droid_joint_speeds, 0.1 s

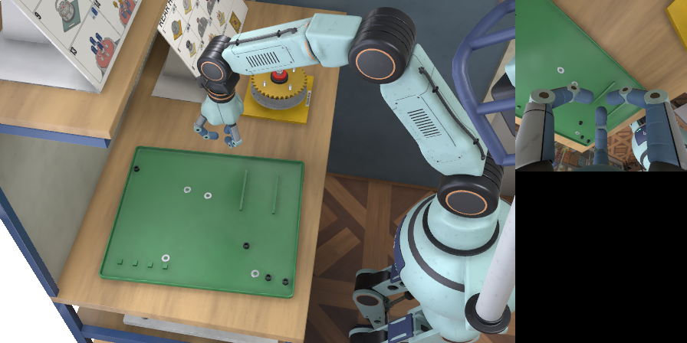R joints 11 26 88 2 59 154, 517 -102 135, 0 0 -100, -97 -25 0, 20, tips 0 -21 131, 14 8 131, -14 8 131. Torso joints 274. Base. Camera 290 795 1255, 9 -59 -81, -98 -17 1

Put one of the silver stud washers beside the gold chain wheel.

[-0.25, 0.07, -0.13, -0.04, 0.06, 0.27, 0.85, 0.000, -0.008, 0.012, 0.031, 0.015, 0.020, -0.033, 0.017, 0.027, 0.000, 0.000, 0.000, 0.00]
